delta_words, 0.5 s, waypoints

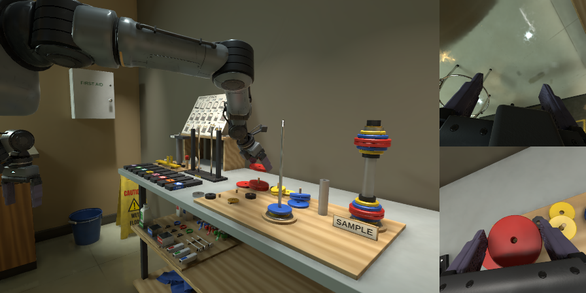R 173 188 985, 51 74 45, 54 13 -83, 85. L -657 286 781, 0 100 0, 99 0 -16, 94. Base. Camera 309, 0 12 99, 100 -1 0

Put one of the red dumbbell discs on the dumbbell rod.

R right 6 up 149 near 115 tipnear 2 ccw 4 tipright 4 close 10 L right 0 B500500500
